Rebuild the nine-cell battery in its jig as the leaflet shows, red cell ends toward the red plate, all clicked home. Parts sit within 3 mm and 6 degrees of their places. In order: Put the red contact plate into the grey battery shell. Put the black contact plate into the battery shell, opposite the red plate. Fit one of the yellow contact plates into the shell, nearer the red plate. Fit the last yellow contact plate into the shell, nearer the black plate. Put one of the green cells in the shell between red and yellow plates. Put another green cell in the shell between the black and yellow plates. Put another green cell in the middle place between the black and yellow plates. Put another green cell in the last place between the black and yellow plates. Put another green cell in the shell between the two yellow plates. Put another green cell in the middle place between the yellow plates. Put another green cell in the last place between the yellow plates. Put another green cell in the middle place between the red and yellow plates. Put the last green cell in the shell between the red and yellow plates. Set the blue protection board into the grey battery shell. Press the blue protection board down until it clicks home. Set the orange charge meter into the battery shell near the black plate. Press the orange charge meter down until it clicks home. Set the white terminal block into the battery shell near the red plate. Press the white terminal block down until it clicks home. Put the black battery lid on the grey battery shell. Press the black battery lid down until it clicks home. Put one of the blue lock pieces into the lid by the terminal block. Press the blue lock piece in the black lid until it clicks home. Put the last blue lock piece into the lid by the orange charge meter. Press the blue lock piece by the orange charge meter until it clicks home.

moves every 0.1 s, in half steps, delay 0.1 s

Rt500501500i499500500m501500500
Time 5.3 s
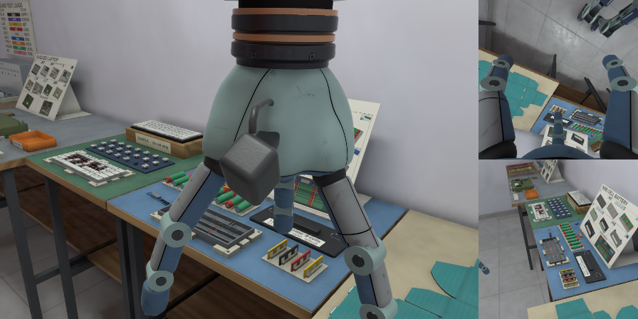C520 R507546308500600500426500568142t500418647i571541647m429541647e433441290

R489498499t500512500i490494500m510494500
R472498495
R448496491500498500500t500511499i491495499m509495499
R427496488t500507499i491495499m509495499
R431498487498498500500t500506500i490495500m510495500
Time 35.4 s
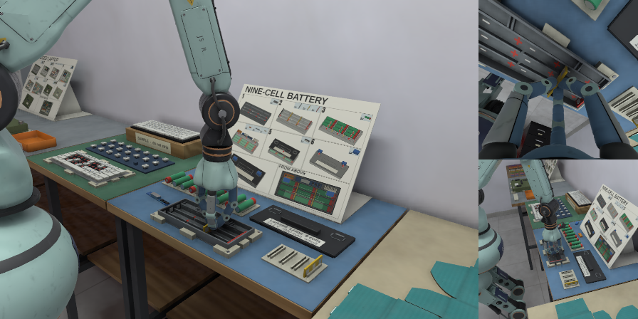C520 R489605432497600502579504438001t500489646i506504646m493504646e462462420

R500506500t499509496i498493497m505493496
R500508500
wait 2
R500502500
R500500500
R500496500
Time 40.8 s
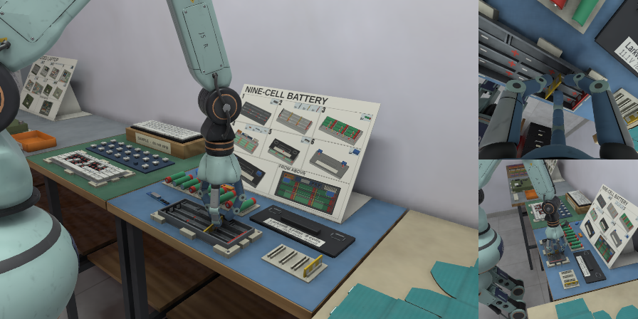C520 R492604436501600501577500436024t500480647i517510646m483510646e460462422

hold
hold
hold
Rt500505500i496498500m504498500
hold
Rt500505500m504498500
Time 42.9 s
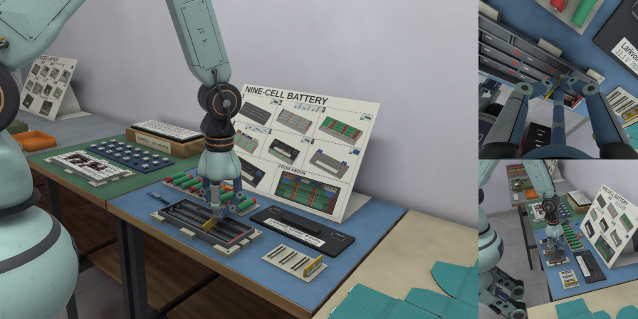C520 R492601436501600501577500436002t500490646i507505645m493505645e458459421

R500490500
hold
Ri496494497m504493497
hold
hold
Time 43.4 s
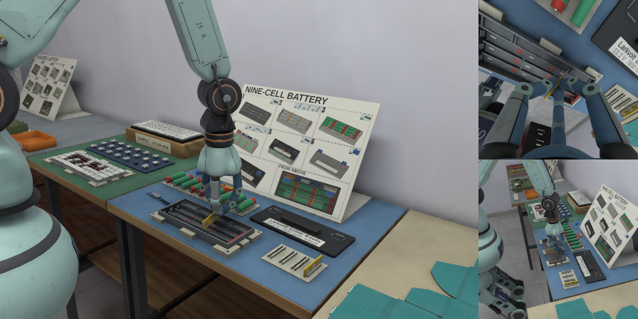C520 R492599436501600501577500436002t500490646i507505645m493505645e457458420

R502502501495500503500
R502504501490500509500
R503506503485500514500i497493497m503494497
R505508505481500515500
R503508505483500513500
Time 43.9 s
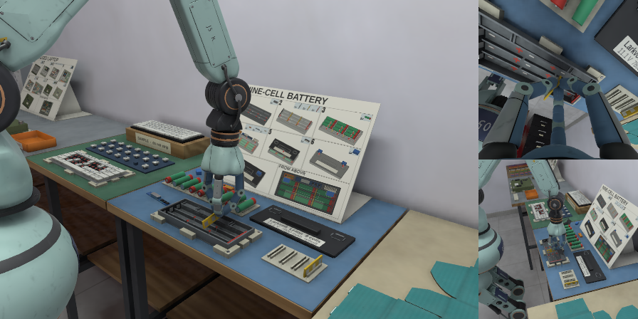C520 R492600436493599492577500437002t500490646i508505645m493505645e459461422

R503506503488500509500
R500502502493500506500
hold
R500500500i497494497m502493497
hold
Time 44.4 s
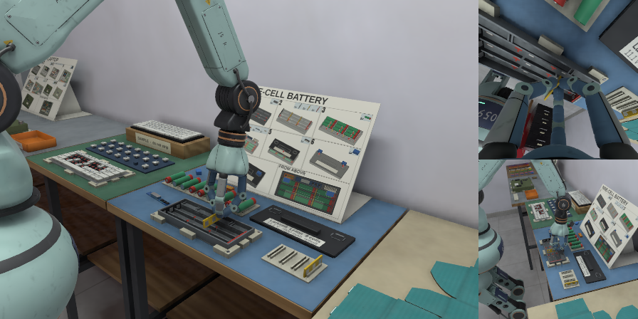C520 R492601437487598484577500436002t500490646i508505645m493505645e462465426

hold
R500504500503500505500
R500508500506500509500
R502512500504500507500
R500514500
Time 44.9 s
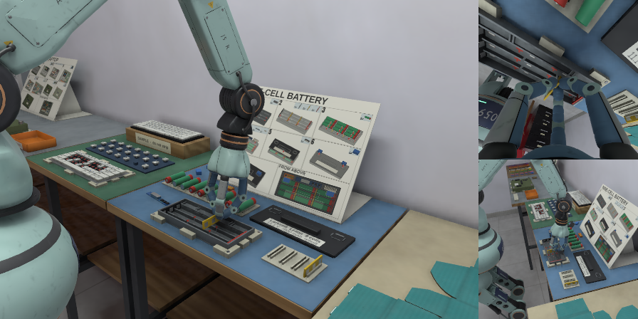C520 R492603437483598487577505437002t500490647i508505645m493504645e464467425

R500514500
R500510500t500509496i498494498m502494498
R500508500
R500508500
R500508500
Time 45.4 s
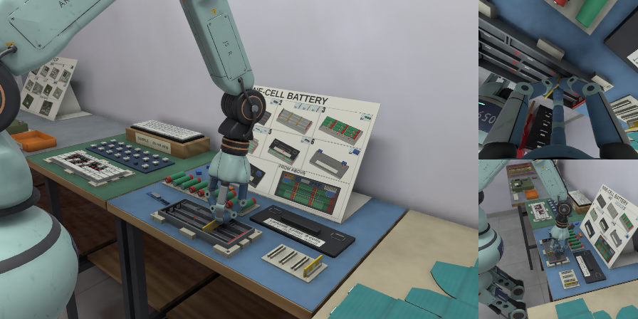C520 R492605437483598487577505437002t500490647i507505645m492505646e465469426

R500510500
hold
hold
R500504500505500497500t500507496i500496499m502495497
R497500497510500491500t500502499i500499500m501498499
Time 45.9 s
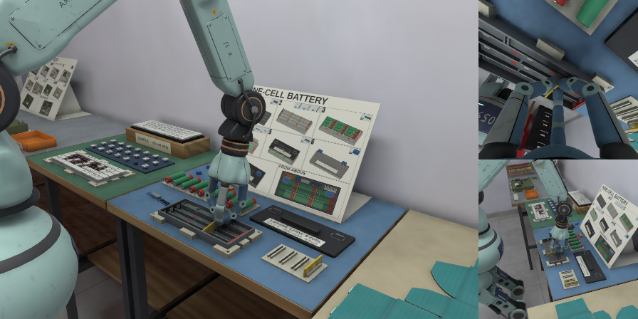C520 R492605437484598488577506437002t500490647i506505644m492504646e465468425

R495500495520502482500t500499500i501500500m499501500
R492502494528502478500t500497500i503501500m497502500
R494500493524500479500i503501500
R495500495517500485500
R497498497514500488500
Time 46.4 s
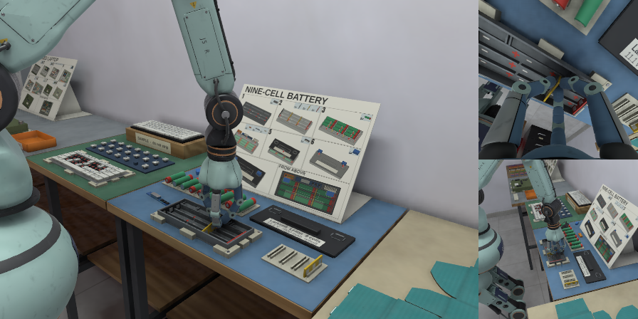C520 R491605436500600508578505437008t500486647i509506645m489506645e462462420

R497500497514502488500t500499500i501501501m499500501
R497500497514502488500i502501501m499501501
R497498497512500491500m499501501
R500498498508500492500i502501501
Rm499500500
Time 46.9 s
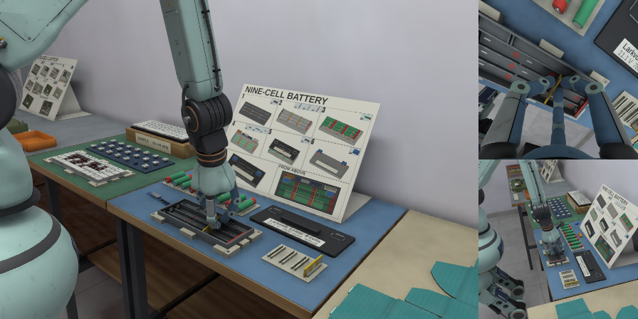C520 R491605435508598518577505437011t500486647i511507646m488507646e461461418

hold
hold
R500500500t500505500i497498500m504498500
hold
Rt500505500i497497500
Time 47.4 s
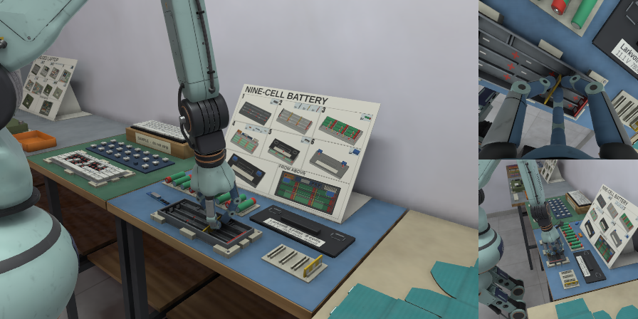C520 R491605435510598518577504437009t500488647i511507646m489506646e461461417

Rt500501500i496497500m500499500
Ri496497500m499500500
Rt500500499i495497500
Rt500502499m501499499
Rt500506497i495496496m505497497
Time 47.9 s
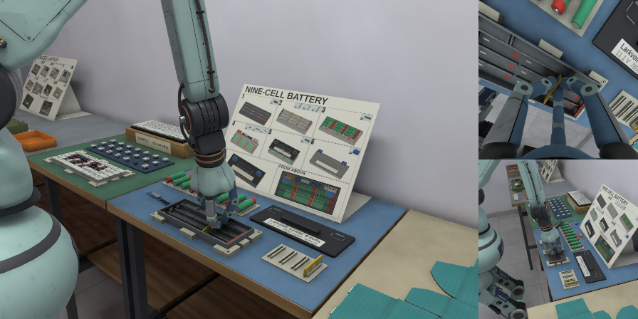C520 R491605435510598518577504437006t500488647i507505648m490506647e461461417

Rt500510496i492494494m509494495
Rt500510495i492493493m509494495
Rt500509496i492494494
R500500498m508495496
R500498498
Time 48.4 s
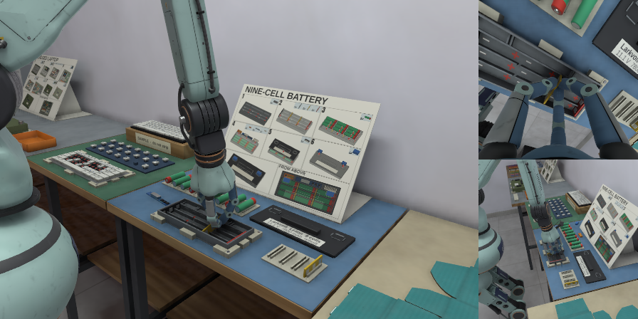C520 R491605435510598518577504437002t500490647i506505646m493505645e461461417

R498496500497500503500
R498496500492500508500
R500496502488500509500
R502498501486500512500
R502498501486500512500
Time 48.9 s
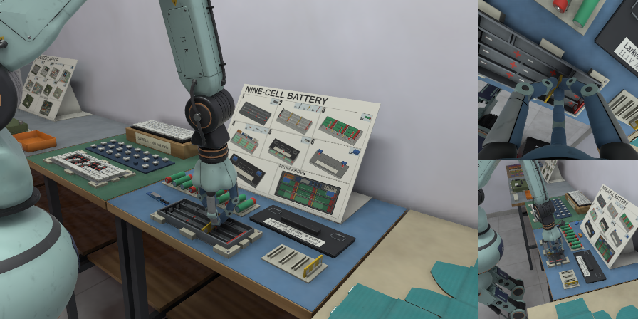C520 R491604435503599511577505437001t500490647i506505646m493505646e461461419

R502498500486500510500
R502498500489500507500
hold
hold
R500500500498500500500
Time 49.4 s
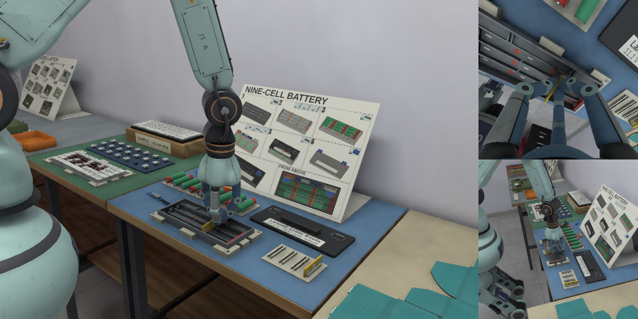C520 R491604435498600504577504436001t500490647i506505646m493505646e461462420

R500502500495502505500
R502504501494502508500
R502504500495502505500
R500504500
R498504500
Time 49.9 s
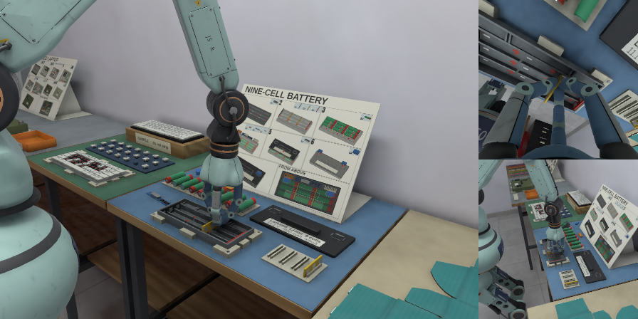C520 R491605435494600500576505435001t500490647i506505646m493505646e462463421

R500504500
R500502498
hold
hold
R498500500
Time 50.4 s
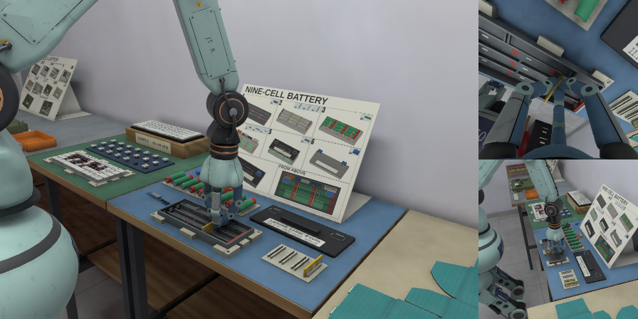C520 R491605435494600500576505435001t500490647i506505646m494505645e462464422

hold
hold
R500502500
R500504500
R500504500
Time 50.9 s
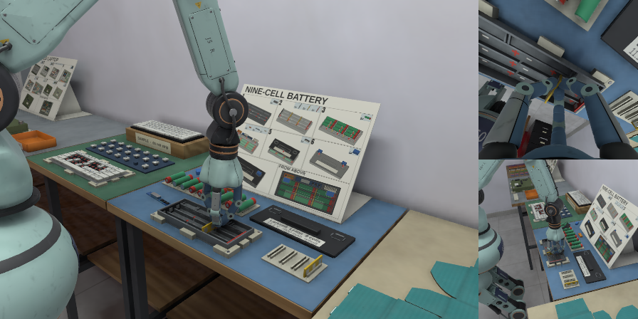C520 R491606435494600500576505435001t500490647i506505646m494505645e463464422

R500504500
R500506500
hold
hold
R500502498
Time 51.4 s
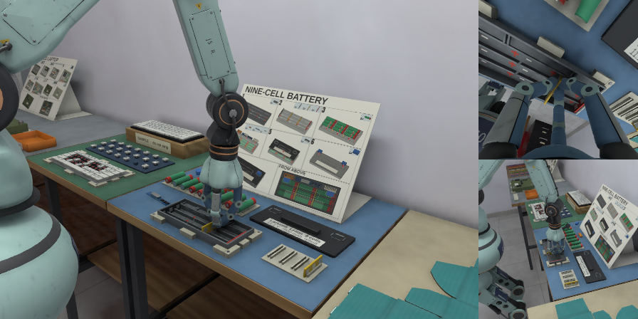C520 R491606435494600500576505435001t500490647i506505646m494505645e463464422

R500500498
hold
R498500500
hold
hold
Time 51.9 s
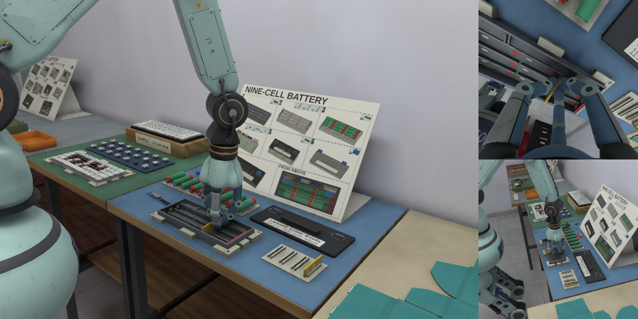C520 R491606435494600500576505435001t500490647i506505646m494505645e463464422

Rm506494496
hold
hold
R500500500
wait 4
R500502500
R500504500
R500506500
R500506500
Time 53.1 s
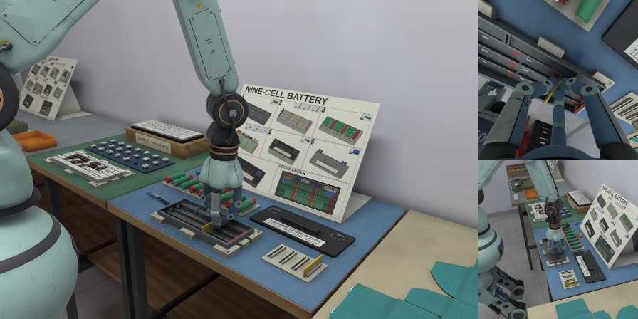C520 R491606435494600500576505435001t500490647i506505646m494505645e463464422

hold
R500504498
hold
hold
hold
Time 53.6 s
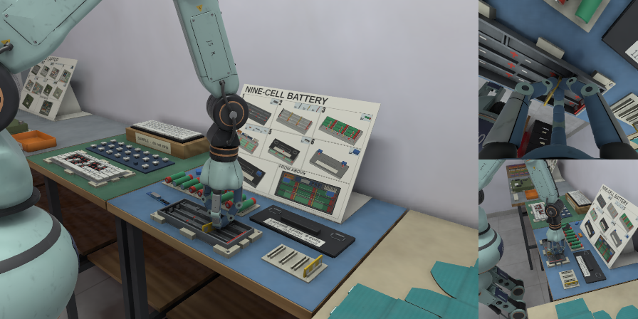C520 R491607436494600500576505435001t500490647i506505646m494505645e463465422

R500500500
R500498500
R500498500502502501500
R500500500504504501500
R500500500506504500500
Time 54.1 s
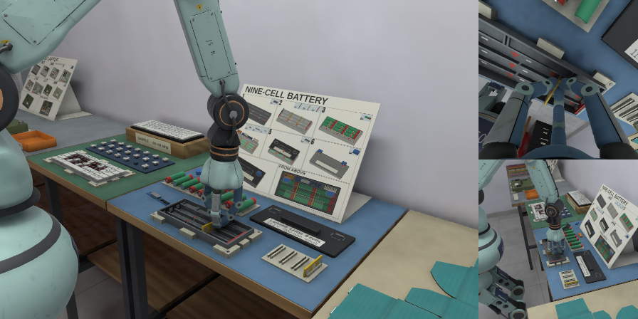C520 R491606436493600502575506434001t500490647i506505646m494505645e463464422

R498500499510502498500
R498500499511500495500
R500500498511500493500
R500502500512498491500
R500502498510498491500
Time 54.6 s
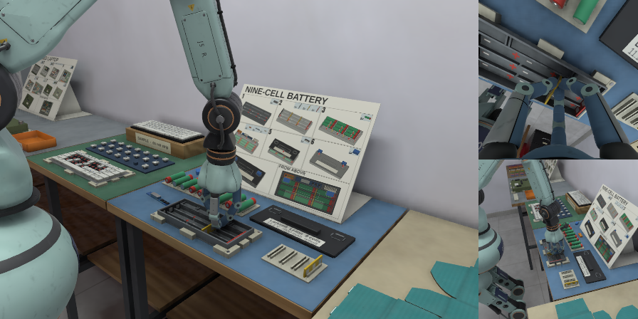C520 R491607435497599510575509434001t500490647i506505646m494505645e463463420

R499500496505500495500
hold
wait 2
Rt500508496i493494496m505494496
Rt500504498i497497498m502497498
Rt500499500i501500500m499500500
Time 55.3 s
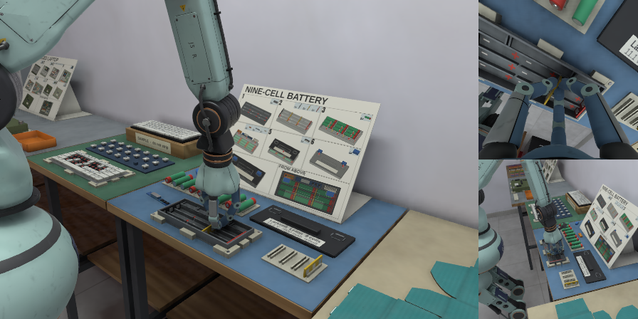C520 R491607435501599514575509435001t500490647i506505646m493505645e463463418

Rt500497500i502501500m498501500
Rt500496500i504502500m496502500
hold
hold
Ri503501500
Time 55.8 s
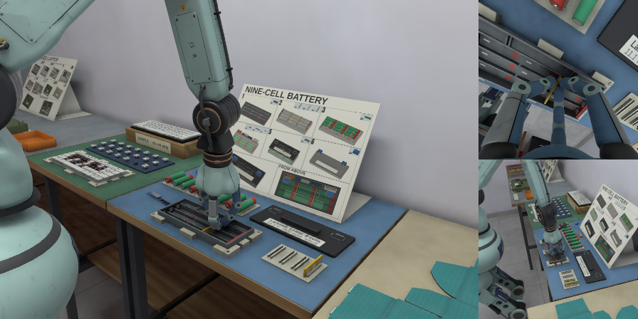C520 R491607435501599514575509435010t500486647i509507646m490507645e463463418

Rm499500501
Ri502500500m498500501
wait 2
R500486500t500497500i504501501m496501501
R503472497m496502501
R524468481i503501500
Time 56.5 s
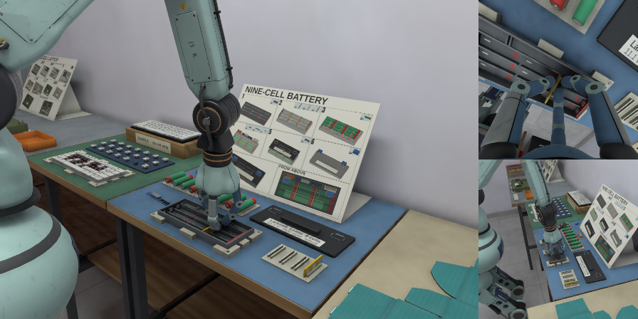C520 R491605435501599514575509435015t500484647i513508646m487508647e461461417

R548470463498502500500m499501500
R572478444494502501500
R590486433490502501500
R599494425488504501500
R595498426488504501500
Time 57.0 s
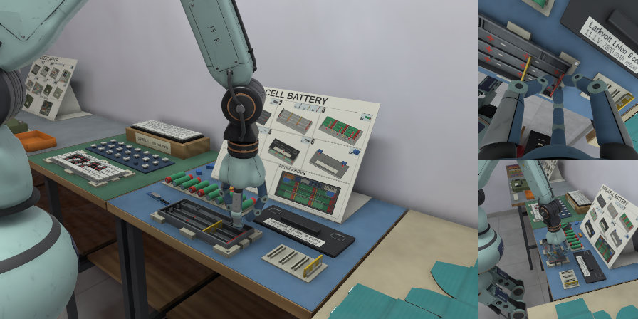C520 R509598422500600509574506433019t500483647i515508646m485509647e466462409

R597500426489502499500
R595502428489502499500
R581506438492504500500
R568510450
R545510466498502499500
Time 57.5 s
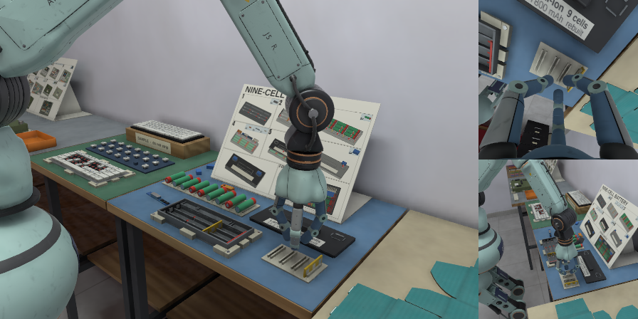C520 R533599403499600501572501431019t500483647i515508646m485509647e478472401

R526510479
R511506493
hold
R500500500
hold
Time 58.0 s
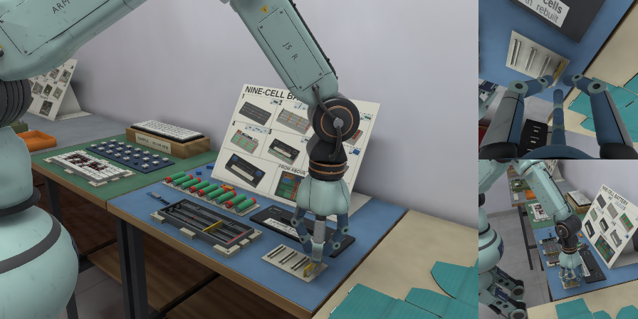C520 R538601399500600500572500430019t500483647i515508646m485509647e480474399

R500502500
R500508502500498500500
R499514502500496500500
R499516502500494500500
R499518502500494500500
R499520502500496500500
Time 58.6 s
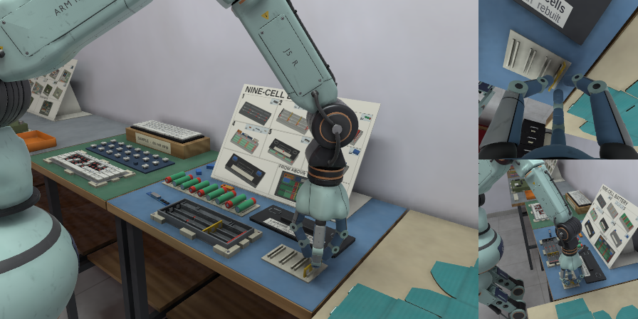C520 R538604400500600500574500433019t500483647i515508646m485509647e481476400

R500518500
R500512500
R500508500
hold
hold
